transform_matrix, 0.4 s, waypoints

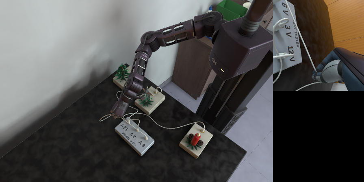R 626 -75 1111, 36 -31 -88, 65 76 0, 0, tips 11 33 105, 15 40 105, 6 37 59, -8 35 53, -18 33 48. Base. Camera 746 438 2071, -24 -52 -82, -91 42 0
matrix: -0.667 0.653 0.359 0.626 0.577 0.757 -0.307 -0.075 -0.472 0.002 -0.881 1.111; gripper: 0.000; thumb: 0.011 0.033 0.105; index: 0.015 0.040 0.105; middle: 0.006 0.037 0.059; ring: -0.008 0.035 0.053; little: -0.018 0.033 0.048
base: 0.000 0.000 0.000

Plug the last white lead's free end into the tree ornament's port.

matrix: -0.671 0.649 0.358 0.627 0.573 0.761 -0.306 -0.075 -0.471 0.000 -0.882 1.095; gripper: 0.014; thumb: 0.013 0.020 0.104; index: 0.012 0.057 0.105; middle: 0.006 0.037 0.062; ring: -0.008 0.035 0.055; little: -0.018 0.032 0.050
